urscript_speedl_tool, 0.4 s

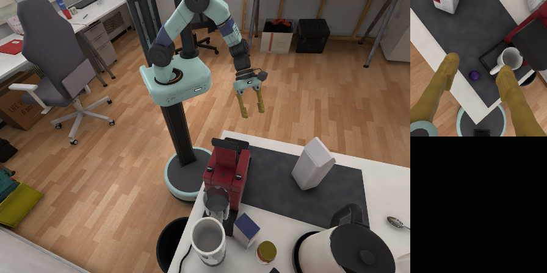R 131 514 535, 20 78 -59, -94 -3 -35, 52. Camera 726, -7 77 64, 100 9 0

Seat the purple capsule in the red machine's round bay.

speedl(in_tool([-0.092, -0.021, 0.089, -0.46, 0.06, 0.54]), a=5)
rq_move(130)
